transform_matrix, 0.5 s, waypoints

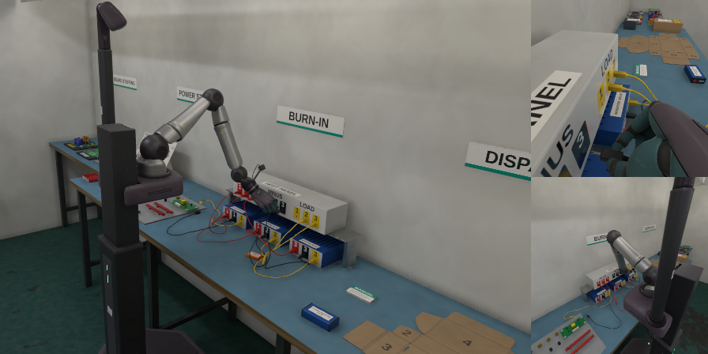R 533 -240 175, 57 -6 -82, -10 -100 0, 1, tips 14 35 125, 16 57 126, 6 45 63, -10 43 56, -22 42 50. Base. Camera -727 -1516 887, 65 70 -29, 74 -67 5
matrix: 0.817 -0.100 0.568 0.533 -0.080 -0.995 -0.059 -0.240 0.571 0.003 -0.821 0.175; gripper: 0.001; thumb: 0.014 0.035 0.125; index: 0.016 0.057 0.126; middle: 0.006 0.045 0.063; ring: -0.010 0.043 0.056; little: -0.022 0.042 0.050
base: 0.000 0.000 0.000

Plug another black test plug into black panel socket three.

matrix: 0.817 -0.100 0.568 0.538 -0.081 -0.995 -0.059 -0.241 0.571 0.003 -0.821 0.175; gripper: 0.000; thumb: 0.017 0.054 0.118; index: 0.019 0.038 0.118; middle: 0.006 0.044 0.063; little: -0.021 0.042 0.051
